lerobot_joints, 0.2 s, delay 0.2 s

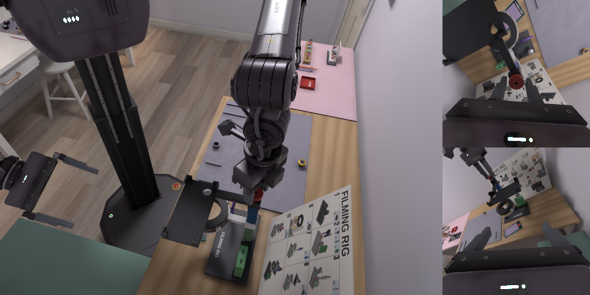R joints 96 89 -147 129 5 6 -102, 381 -165 291, 50 71 -50, 60 -70 -39, 110. L joints 97 27 -111 77 -74 8 154, 565 169 304, 2 3 -100, -24 97 3, 39. Torso joints 935. Base. Camera 807 -78 833, -56 35 -75, 50 86 3
{"right_j1.pos": 95.8, "right_j2.pos": 88.8, "right_j3.pos": -147.1, "right_j4.pos": 128.9, "right_j5.pos": 5.3, "right_j6.pos": 5.8, "right_j7.pos": -101.8, "right_grip.pos": 100, "left_j1.pos": 97.2, "left_j2.pos": 26.6, "left_j3.pos": -111.5, "left_j4.pos": 76.6, "left_j5.pos": -74.3, "left_j6.pos": 8.4, "left_j7.pos": 153.9, "left_grip.pos": 36, "t1.pos": 934.8, "forward.pos": 0.0, "left.pos": 0.0, "turn_left.pos": 0.0}

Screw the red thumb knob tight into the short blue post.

{"right_j1.pos": 95.9, "right_j2.pos": 89.0, "right_j3.pos": -147.0, "right_j4.pos": 128.9, "right_j5.pos": 5.1, "right_j6.pos": 5.8, "right_j7.pos": -101.8, "right_grip.pos": 100, "left_j1.pos": 96.8, "left_j2.pos": 26.9, "left_j3.pos": -110.7, "left_j4.pos": 76.7, "left_j5.pos": -74.8, "left_j6.pos": 7.8, "left_j7.pos": 164.9, "left_grip.pos": 17, "t1.pos": 934.3, "forward.pos": -0.2, "left.pos": 0.1, "turn_left.pos": 0.0}
